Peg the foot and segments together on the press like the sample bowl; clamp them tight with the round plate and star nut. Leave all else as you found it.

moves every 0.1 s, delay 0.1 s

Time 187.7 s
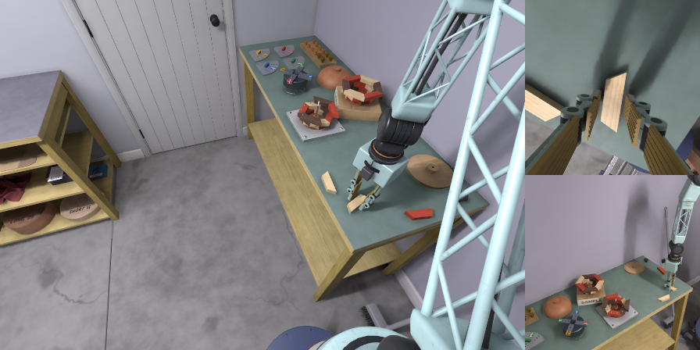C551 R587687373500600500560500420040e583485356

hold
hold
hold
hold
hold
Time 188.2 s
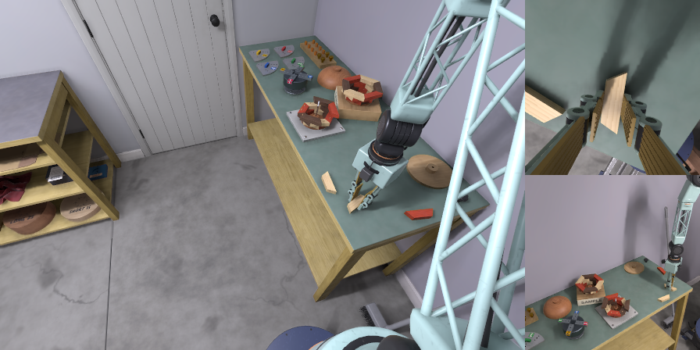C551 R587687373500600500560500420029e583486357

R500499500
R500494500
R500486500
R499471501
R499458505
R498452515
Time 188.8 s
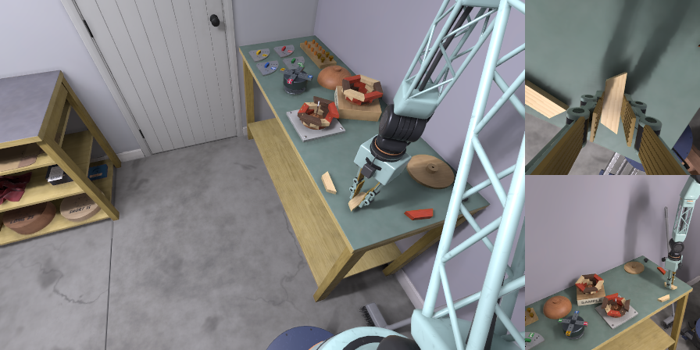C551 R587681373500600500560500420029e582480351

R497456528499501500500
R495469543
R493483555500501500500
R492495561
R492500562502501500500
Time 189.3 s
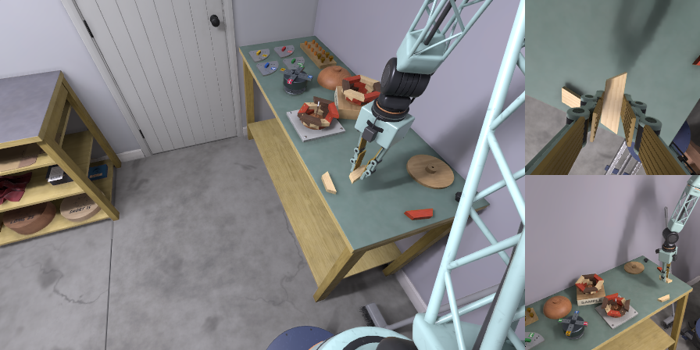C551 R585661391500600498559499419029e574470342

R492501563502502500500
R491501564
R491502563503501500500
R492502562
R492501563503501501500
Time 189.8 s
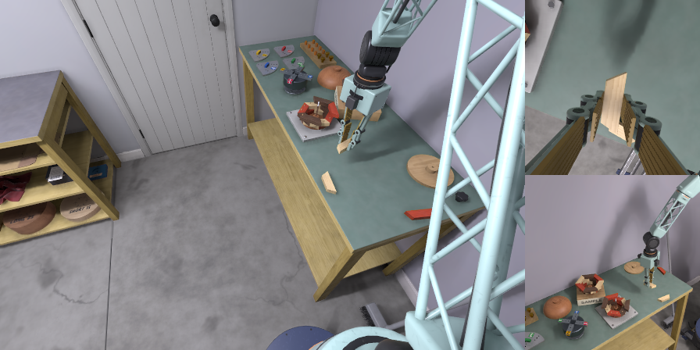C551 R580660428501600497557497418029e569485359

R492501563503501501500
R492502562503501500500
R492503560
R493505553503501500500
R494507543
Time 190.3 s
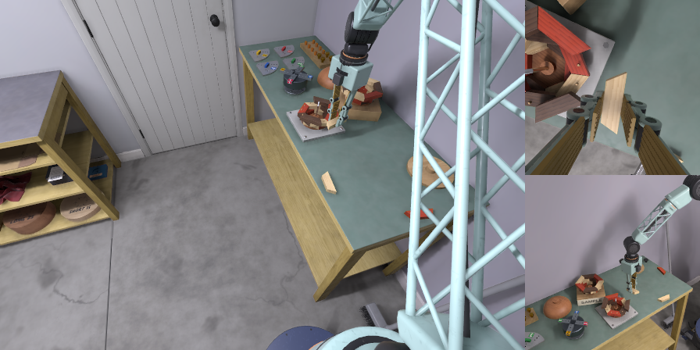C551 R576660458500600497555497417029e567500371

R496508527504501500500
R498508514
hold
R500502501
hold
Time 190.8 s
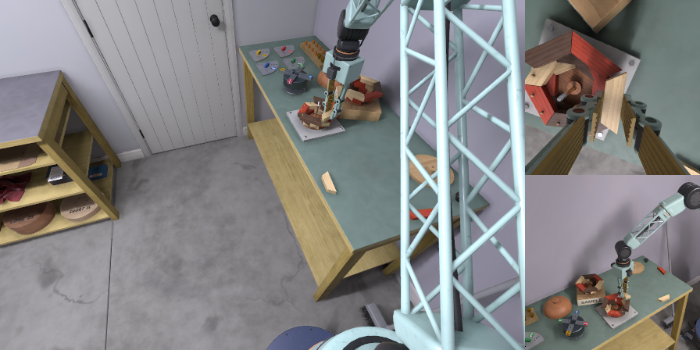C551 R574664471500600500554500416029e566508377

hold
R501503502498500503500
R501507503496500505500
R500511503
R499512502499500502500
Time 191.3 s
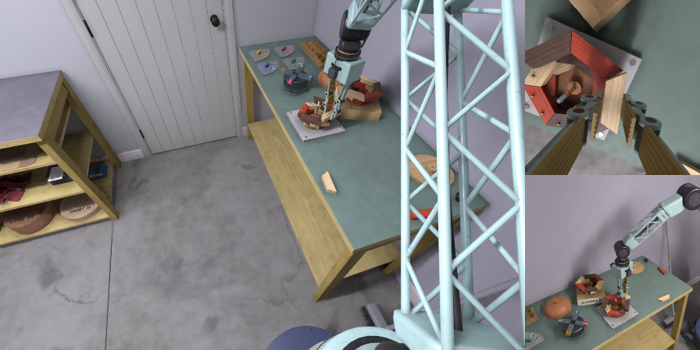C551 R574665472497600497554499416029e567512379

R499508502
R500507501
R500507500
R500507500
R500509500
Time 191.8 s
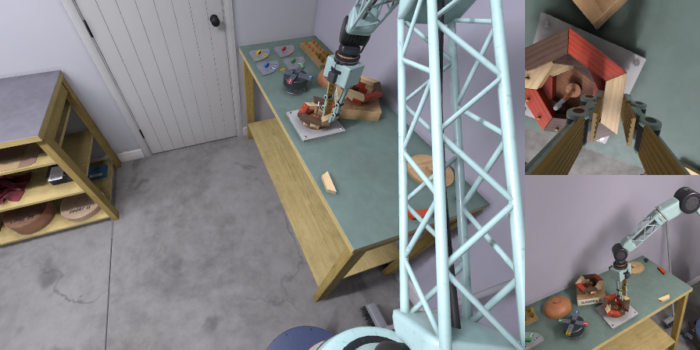C551 R574670473495600497554500416029e568515381

R500510500
hold
hold
R500510500
R500511500
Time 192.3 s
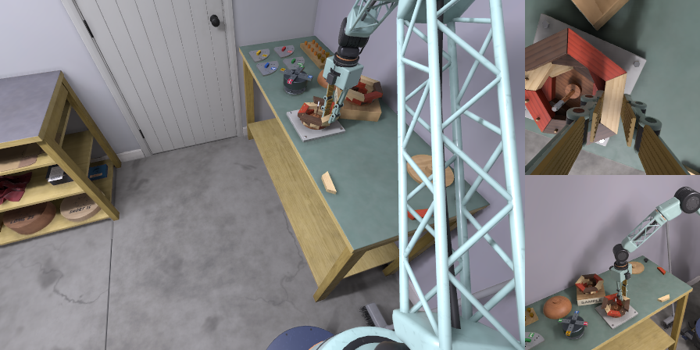C551 R574670473496600498554500416029e568515381

R500512500
R500514500
R500515500
hold
hold
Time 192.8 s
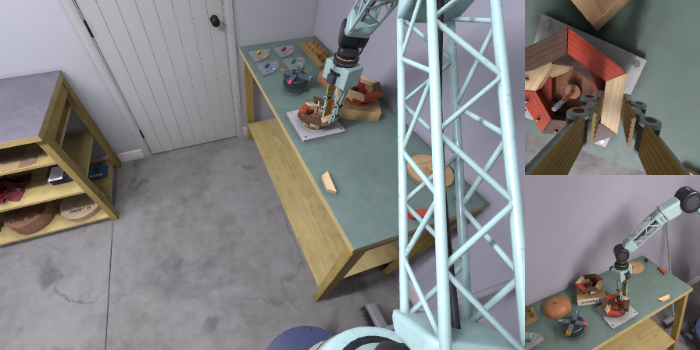C551 R574671473497600499554501416029e568515381

R500508500
R500502500498500502510
R500501499500500501505
R500501499
hold
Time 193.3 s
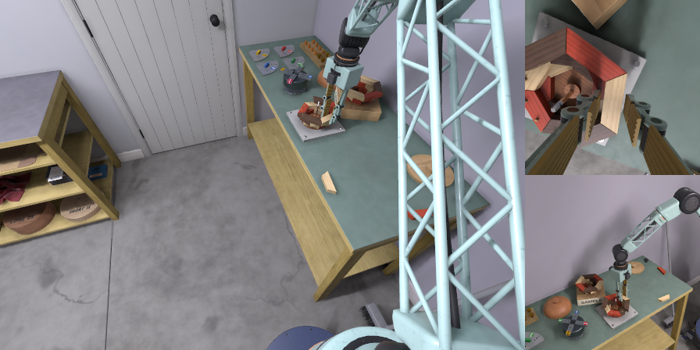C551 R574671472496600497554500416039e568516381

hold
hold
hold
hold
hold
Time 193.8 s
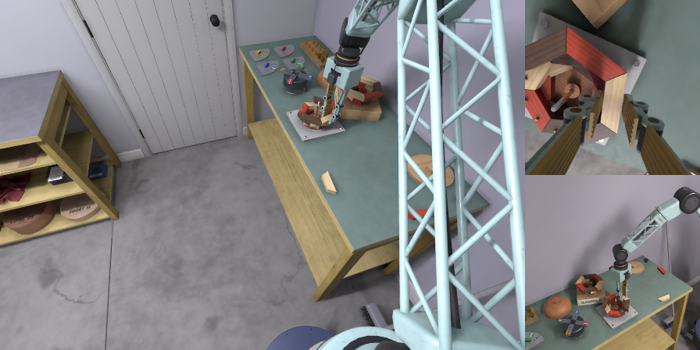C551 R574671473495600497554500416034e568516381

R500497500
R500493500
R500486500
R500481499
R503479495
R507481489499501500506
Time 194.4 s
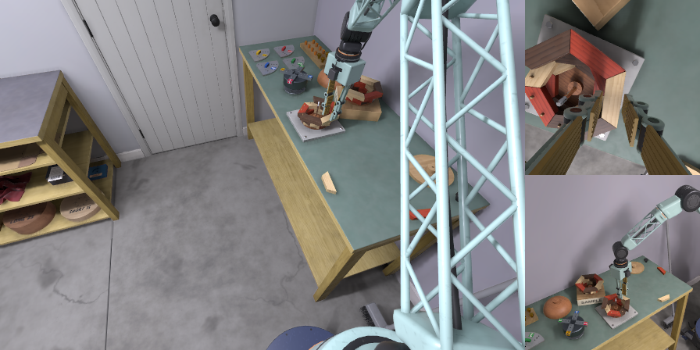C551 R574665472495600497554500416034e568512379

R515489476499503500500
R522495465500505500500
R527497455500506500500
R530498451500506499500
R531500449499506499500
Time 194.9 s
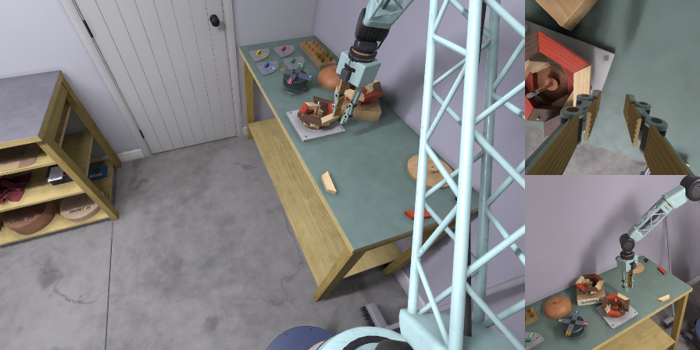C551 R585660454496600499548501412040e576495367

R531500448498506499500
R531500448498506499500
R531499448498506499500
R531499448498506499500
R531500449498506499500
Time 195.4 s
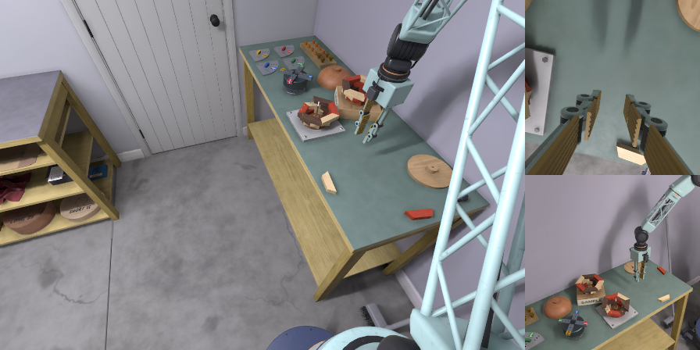C551 R600659429497600500538502408040e584484355

R531500449498507499500
R531500449498507499500
R531502448498506499500
R531505448498506498500
R531513449497506498500
